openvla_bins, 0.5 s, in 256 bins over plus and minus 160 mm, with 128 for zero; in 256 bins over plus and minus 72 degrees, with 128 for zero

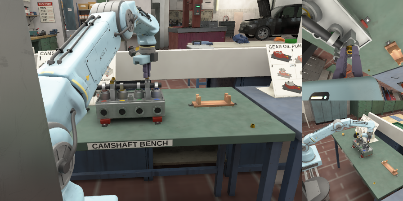R -15 -112 948, 1 94 34, 50 -30 82, 12. Base. Camera 395, -2 -94 -34

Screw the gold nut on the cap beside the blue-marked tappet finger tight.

129 129 125 129 223 162 24 128 128 128
